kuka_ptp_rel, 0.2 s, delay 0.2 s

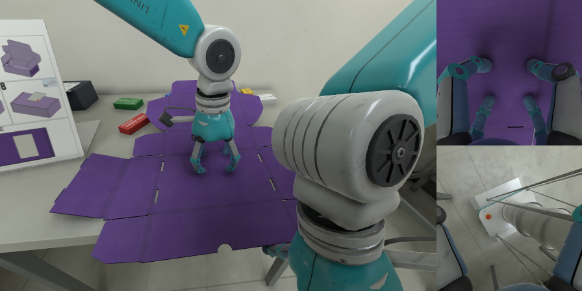R joints 80 30 -110 123 88 -63 -9, 168 -139 5, -40 -16 -90, -41 91 1, 126, tips 0 -105 99, 104 0 100, 0 104 100, -104 0 100. L joints 95 7 -111 69 -73 54 117, 439 -29 15, 0 -1 -100, 72 69 -1, 64, tips 0 39 123, 39 0 123, 0 -39 123, -39 0 123. Torso joints 467. Base. Head -6 38. Camera 162 -9 272, 78 -8 -62, -10 -99 0

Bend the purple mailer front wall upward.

R: PTP_REL {A1 0.25, A2 0.93, A3 -0.37, A4 -0.11, A5 0.23, A6 -0.33, A7 -2.37}
L: GRIP(64.8)
